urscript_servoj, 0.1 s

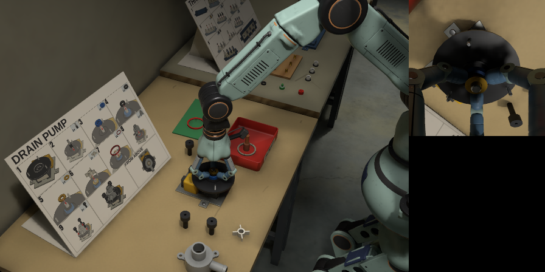R joints -39 37 94 -8 43 -77, 401 337 65, 0 0 -100, -52 86 -1, 25, tips 0 -21 133, 17 10 133, -17 10 132. Torso joints 272. Base. Camera -73 1094 976, 42 -63 -65, -83 -56 1
servoj([-0.6767, 0.6412, 1.6490, -0.1372, 0.7472, -1.3404])
rq_move(211)
set_thumb([0.000, -0.021, 0.133])
set_index([0.017, 0.010, 0.133])
set_middle([-0.017, 0.010, 0.132])
set_torso([0.272])
set_base([0.000, 0.000, 0.0000])

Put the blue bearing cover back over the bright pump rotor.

servoj([-0.6764, 0.6450, 1.6489, -0.1380, 0.7438, -1.3398])
rq_move(237)
set_thumb([0.000, -0.013, 0.127])
set_index([0.006, 0.004, 0.125])
set_middle([-0.006, 0.004, 0.125])
